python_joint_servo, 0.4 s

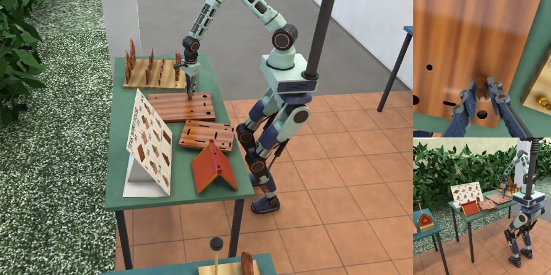R joints 35 48 33 110 -46 36 0, 488 -77 815, 1 -2 -100, 47 -88 2, 22. Torso joints 374. Base. Camera 702 1646 1903, -14 -76 -63, -99 15 4
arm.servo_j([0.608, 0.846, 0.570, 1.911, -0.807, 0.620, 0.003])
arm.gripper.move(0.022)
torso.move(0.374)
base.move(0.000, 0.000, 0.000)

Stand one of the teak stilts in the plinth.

arm.servo_j([0.607, 0.844, 0.568, 1.913, -0.807, 0.620, 0.005])
arm.gripper.move(0.044)
